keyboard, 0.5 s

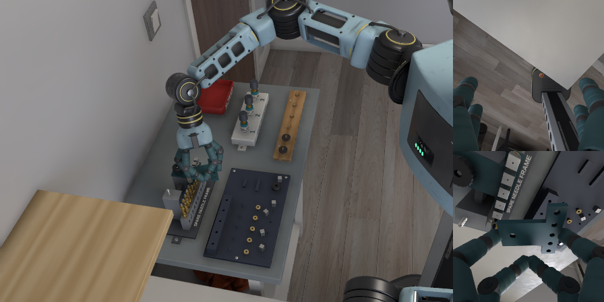R -163 927 796, 8 93 -37, 98 -1 17, 60, tips 19 -36 130, 19 40 131, -19 5 130, -19 -5 130. L 103 787 253, 0 100 0, -35 0 94, 112, tips 19 66 131, 19 -66 131, -19 -66 131, -19 66 131. Base. Camera 1072, -8 73 68, 99 11 0

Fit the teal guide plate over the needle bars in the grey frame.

R> a62 f12 s27 e19 x15
